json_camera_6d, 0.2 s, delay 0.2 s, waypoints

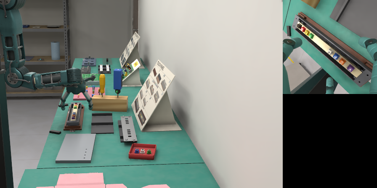R -314 39 1897, -7 71 70, 8 70 -71, 130, tips 0 -72 152, 64 37 153, -64 37 153. Base. Camera 638, 1 -97 -26
{"arm": {"position": [-0.314, 0.039, 1.897], "rotation": [0.994, -0.008, 0.110, 0.084, 0.700, -0.710], "gripper": 0.130, "thumb": [0.000, -0.072, 0.152], "index": [0.064, 0.037, 0.153], "middle": [-0.064, 0.037, 0.153]}, "base": [0.000, 0.000, 0.000]}

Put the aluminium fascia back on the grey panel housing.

{"arm": {"position": [-0.265, 0.037, 1.872], "rotation": [0.998, 0.036, 0.050, 0.015, 0.644, -0.765], "gripper": 0.114, "thumb": [0.000, -0.068, 0.152], "index": [0.055, 0.032, 0.153], "middle": [-0.054, 0.031, 0.153]}, "base": [0.000, 0.000, 0.001]}
